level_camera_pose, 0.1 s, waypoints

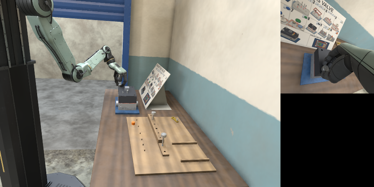R -125 404 1370, 0 100 0, 92 0 -40, 19, tips 20 35 149, 32 73 151, 8 73 150, -13 51 67. Base. Camera 1343, 2 32 95, 100 -7 0
R469601593500600500592500460019t500500500i500500500m500500500r500500500 B500500500

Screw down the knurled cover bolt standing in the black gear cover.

R469601592500600499596500470019t500499500i500499500m500501500r500499501 B500500501
